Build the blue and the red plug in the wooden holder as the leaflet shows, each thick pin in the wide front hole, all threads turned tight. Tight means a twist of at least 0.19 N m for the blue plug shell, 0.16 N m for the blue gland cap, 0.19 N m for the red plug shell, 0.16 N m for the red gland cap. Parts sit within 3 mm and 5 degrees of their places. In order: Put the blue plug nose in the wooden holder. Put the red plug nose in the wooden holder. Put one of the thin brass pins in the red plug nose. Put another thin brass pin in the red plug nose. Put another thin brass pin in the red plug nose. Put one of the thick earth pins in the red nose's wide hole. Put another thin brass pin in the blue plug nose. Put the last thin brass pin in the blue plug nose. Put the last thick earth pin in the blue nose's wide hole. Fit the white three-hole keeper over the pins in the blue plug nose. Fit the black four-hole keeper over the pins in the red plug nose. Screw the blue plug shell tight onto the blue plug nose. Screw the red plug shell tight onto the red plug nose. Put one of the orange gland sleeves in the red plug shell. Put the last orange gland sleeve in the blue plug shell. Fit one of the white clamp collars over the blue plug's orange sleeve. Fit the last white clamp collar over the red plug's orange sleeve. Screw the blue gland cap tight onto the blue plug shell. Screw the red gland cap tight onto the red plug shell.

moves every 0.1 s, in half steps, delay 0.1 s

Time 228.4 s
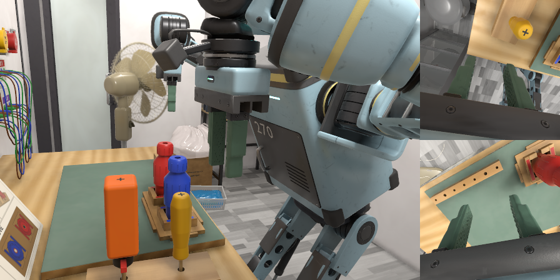C514 R472535471499600499518499402052e462485547 L507533345500600500458500591039e575507323

R499504526502492498500
hold
R500500500500500500500
hold
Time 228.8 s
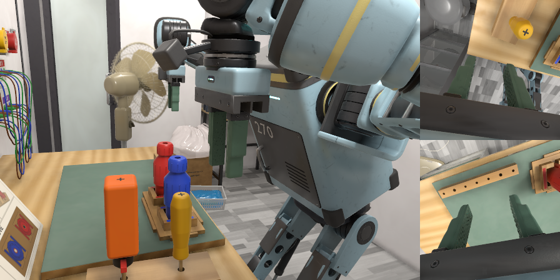C514 R472536478500600500528500404052e464488554 L507533344500600500458500591039e575507323

hold
hold
hold
hold
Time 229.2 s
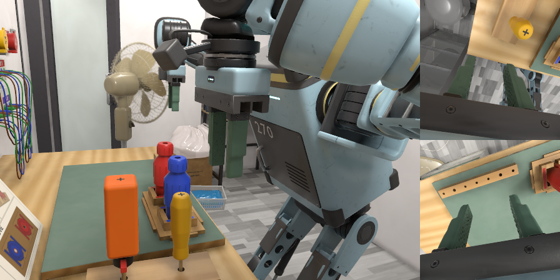C514 R472536478499600500529500404052e464488554 L507533344500600500458500591039e575507323

hold
hold
hold
hold
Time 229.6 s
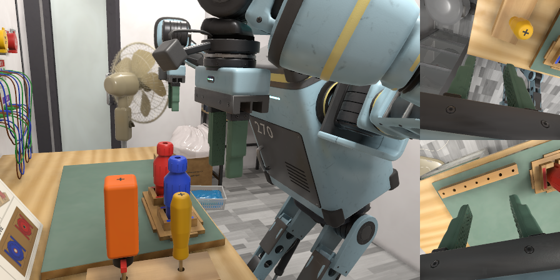C514 R472536478499600500528500404052e464488554 L507533344500600500458500591039e575507323

hold
hold
hold
hold
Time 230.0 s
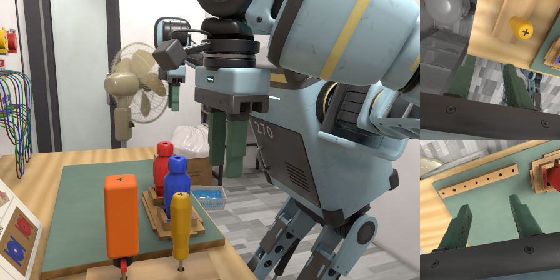C514 R472536478499600500528500404052e464488554 L507533344500600500458500591039e575507323

done
